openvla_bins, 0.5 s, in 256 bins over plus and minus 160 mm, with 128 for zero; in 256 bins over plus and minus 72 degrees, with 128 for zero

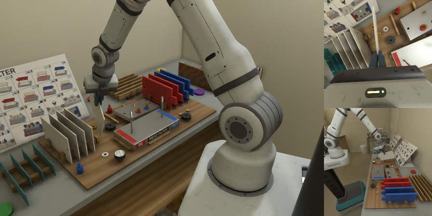R -241 -22 1060, -26 67 69, 89 -10 44, 3. Base. Camera 703, 1 -86 -50

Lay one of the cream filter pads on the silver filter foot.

157 118 126 134 130 163 0 128 128 128
